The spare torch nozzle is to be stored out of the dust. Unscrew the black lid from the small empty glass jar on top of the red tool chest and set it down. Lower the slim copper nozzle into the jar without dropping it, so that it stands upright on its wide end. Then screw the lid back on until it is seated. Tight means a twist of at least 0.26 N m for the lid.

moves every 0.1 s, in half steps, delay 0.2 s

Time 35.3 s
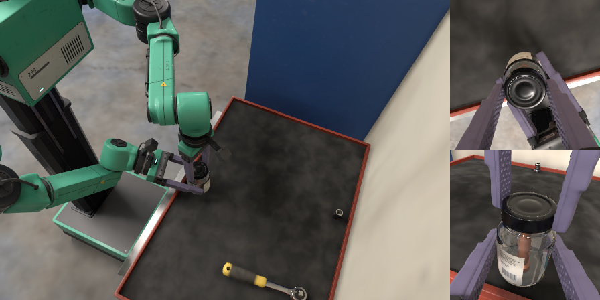C556 R496698355594531486485500401059e397642317 L493686355500600500440500420050e464624425

hold
L497498503
hold
L498486505
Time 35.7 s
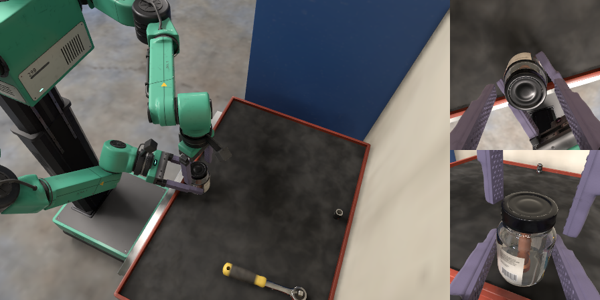C556 R496698355594531488487501401059e397642317 L493686355500600500439500421070e464624425

L498468505
Re503498501 L497450503e498472496
L496440502
L497444503
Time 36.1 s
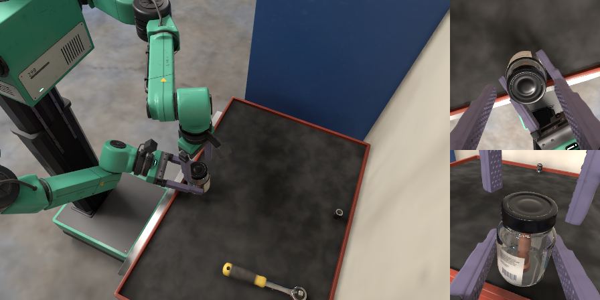C556 R496698355594531488487500401059e397642317 L493681355500600500439500421070e464621425

L497460503
L498478505
hold
hold
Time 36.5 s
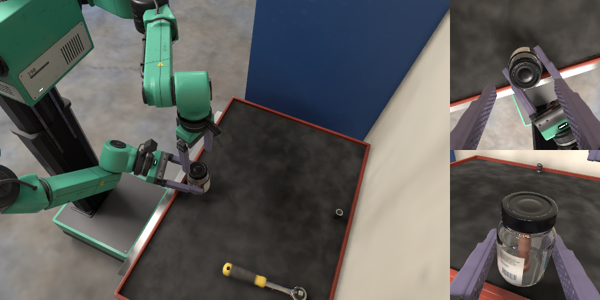C556 R496698355594531488487500401059e397642317 L493672355500600500439500421070e464617425

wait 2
R498488501
R498478496
R496470480
R494472461499498498500
